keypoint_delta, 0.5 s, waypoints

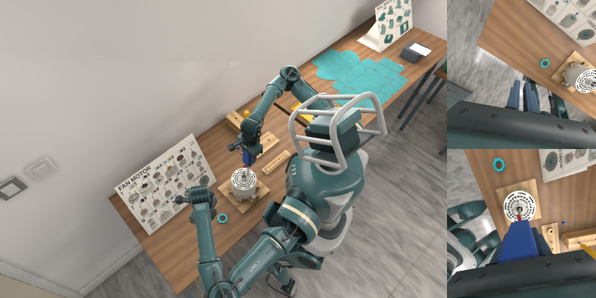R 67 1095 723, 1 100 0, -64 0 77, 42. L -109 1068 429, 0 100 0, 47 0 88, 9. Base. Camera 2147, -3 82 58, 100 4 0

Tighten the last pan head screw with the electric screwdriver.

R500504500493501508506500493 L499500500503500504499500496 B500500500
